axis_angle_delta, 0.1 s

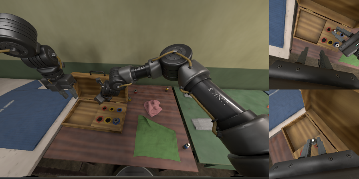R 516 230 163, 32 55 -77, 86 -51 -1, 20. L 436 330 283, 0 0 -100, 0 -100 0, 40. Base. Head 0 45. Camera 132 1 633, 71 0 -71, 0 -100 0

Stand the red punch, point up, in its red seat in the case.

right position: 0.0 0.0 -4.1; rotation: 0.10 -0.51 0.85 0.1; gripper: 1.5
left position: 0.0 0.0 0.0
base: 0.0 0.0 0.0
head: 0.1 0.0
